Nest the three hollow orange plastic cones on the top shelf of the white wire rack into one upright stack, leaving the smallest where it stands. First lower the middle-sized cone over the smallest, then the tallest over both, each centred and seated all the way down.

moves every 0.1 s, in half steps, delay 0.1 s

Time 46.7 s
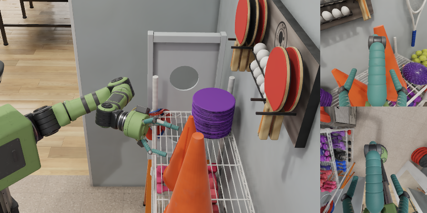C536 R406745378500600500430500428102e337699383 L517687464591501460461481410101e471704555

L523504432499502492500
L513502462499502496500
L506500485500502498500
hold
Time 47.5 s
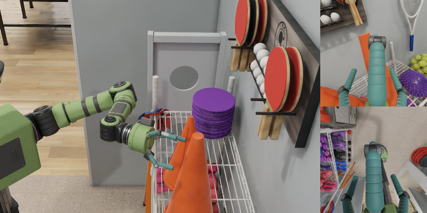C536 R406745378500600500430500428102e336699383 L522688454591497458459482411101e473703547

L559498474
L571498470
L565498473
L551500477
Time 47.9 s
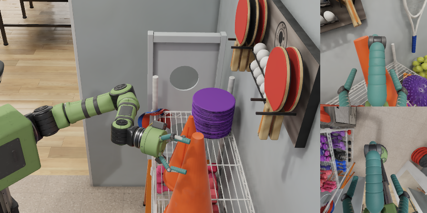C536 R406746378500600500430500428102e336699383 L534688449591498459459482411101e474703542

L528498486
hold
L500498500
L498500502500500500467
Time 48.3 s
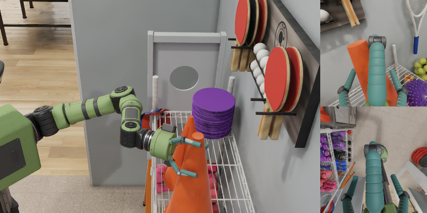C536 R406746378500600500430500428102e336699383 L536687448591497458459482411101e474703539

hold
hold
hold
hold
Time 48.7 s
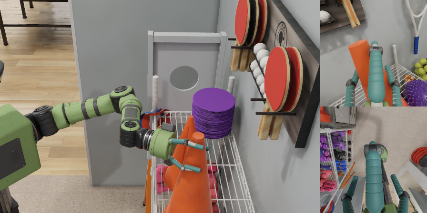C536 R405746378500600500430500428102e337699383 L536687448591497459459483411072e474703540

hold
L502502500498500500495
hold
hold
hold
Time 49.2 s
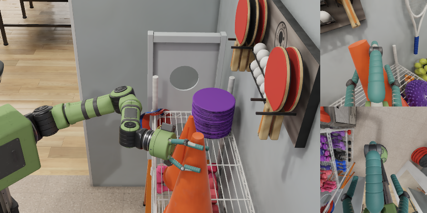C536 R405745378500600500430500428102e337699383 L536687448591497459459483411071e474703539

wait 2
L502480500
L502452500e493472493
L500410500
L498384500500500500500
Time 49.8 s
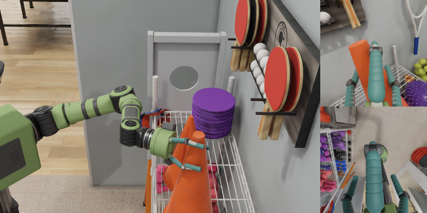C536 R406746378500600500430500428102e337699383 L536682448591497459459482411071e473700538

L492370503
L491368505
L489370512499500496500
L488372518
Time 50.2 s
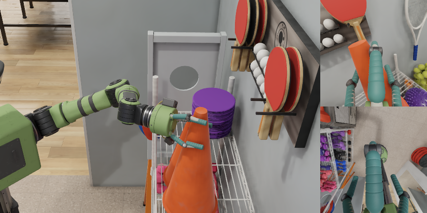C536 R406746378500600500430500428102e337699383 L535656449591497459459482411071e470690533

L483376525497500494500
L478376531497500494500
L473378536497500492500
L471378540499500490500
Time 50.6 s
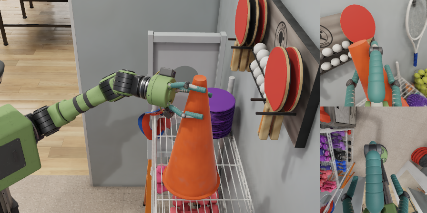C536 R406746378500600500430500428102e337699383 L533637453591495459458482411071e464681530

L471380540497500490500
L473384538497500492500
L476402532497500494500
L481424525499500494500
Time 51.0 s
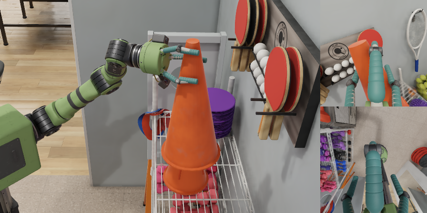C536 R406746378500600500430500428102e337699383 L528615460590490459457483411071e457672527

L490456514
hold
hold
hold
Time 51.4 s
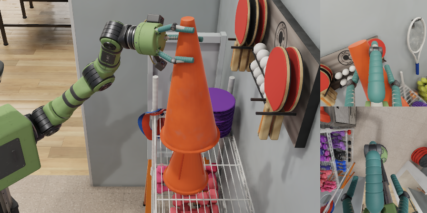C536 R405746378500600500430500428102e337699383 L526607463590488459457484411071e455669525

hold
L499500522
L499498549
L502498587500500498500
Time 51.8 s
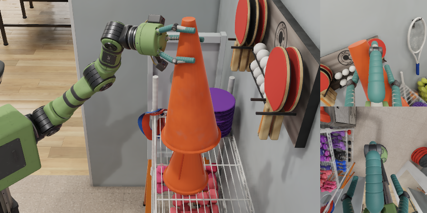C536 R406746378500600500430500428102e337699383 L526608464590488459457484411071e456670528

L505500610
L509512624
L512528617502500500500
L517560591503500504500
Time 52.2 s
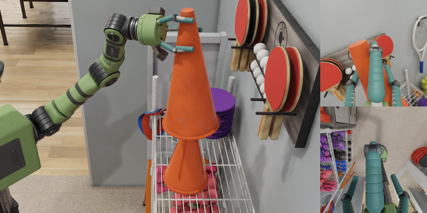C536 R406745378500600500430500428102e336699383 L527610487590487459457485411071e459676544

L520588558503500506500
L523610523503500508500e520568568
L525620503503500510500
L523622495503500510500
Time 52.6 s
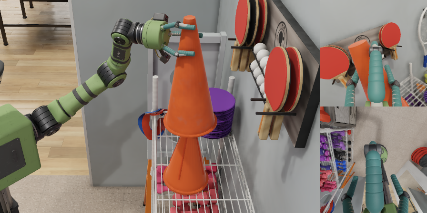C536 R406746378500600500430500428102e336699383 L531625494591490459458484411071e463688558

L522624495503500510500
L518624496
L512622496501500506500
L506622497
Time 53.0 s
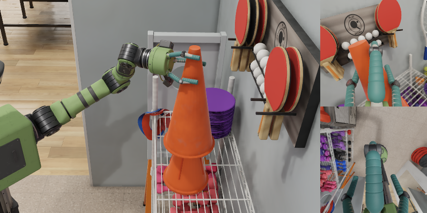C536 R406746378500600500430500428102e337699383 L535651493591495459459483410071e465701565

L502622498
L500620500
L498612500
L498592500
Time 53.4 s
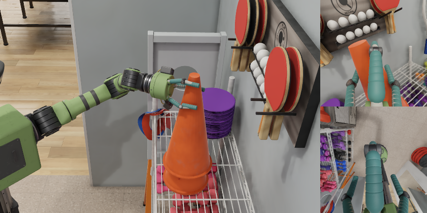C536 R406746378500600500430500428102e337699383 L535673493591496459459483411071e463712573

L498570500
L500548500
L500536500
L498520498
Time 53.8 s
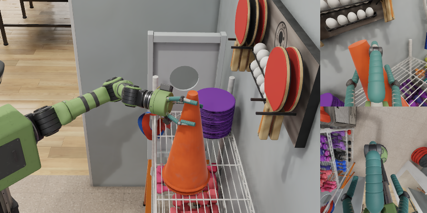C536 R406746378500600500430500428102e337699383 L535683493591496459459483410071e461716576

hold
L500504500
hold
hold
L500500500500500500500
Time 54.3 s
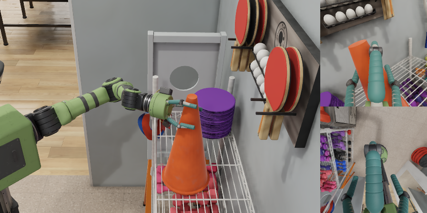C536 R406746378500600500430500428102e337699383 L535685493591496459459483410071e461716577

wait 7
L500500500500500500531
hold
hold
hold
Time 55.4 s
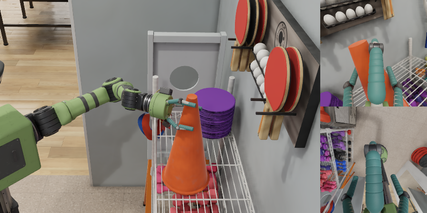C536 R406746378500600500430500428102e337699383 L535685493591496459459483410102e461716577

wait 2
L496500501
L483500508
L464496517
L437488529
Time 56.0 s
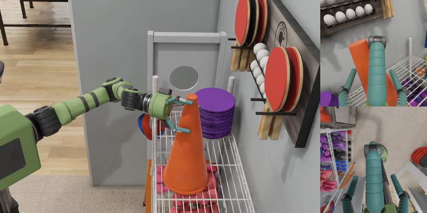C536 R406746378500600500430500428102e337699383 L532685495591496459459483410102e460717578

L418476538
L411468541
L415464540
L430466532
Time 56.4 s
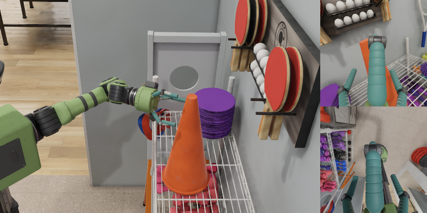C536 R406745378500600500430500428102e337699383 L519680501591496459459483410102e456720583

L449474523
L473486512500502502500
hold
hold
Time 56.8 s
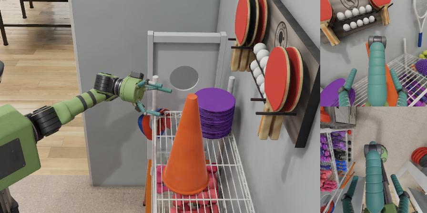C536 R406746378500600500430500428102e337699383 L510676505591496458458483411102e455720584

hold
hold
hold
hold
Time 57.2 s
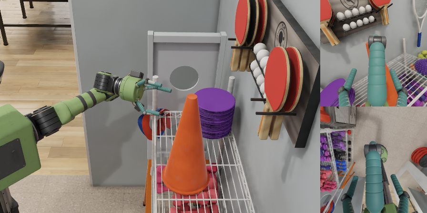C536 R406746378500600500430500428102e337699383 L510676505591496458458483411102e455720584

hold
hold
hold
hold
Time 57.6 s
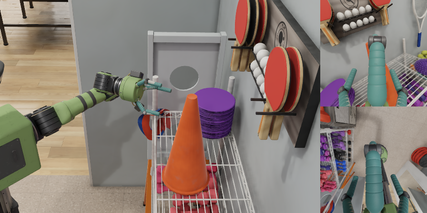C536 R406746378500600500430500428102e337699383 L510676505591496458458483411102e455720584

hold
hold
hold
hold
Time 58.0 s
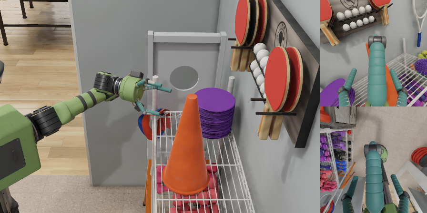C536 R406746378500600500430500428102e337699383 L510676505591496458458483411102e455720584

done
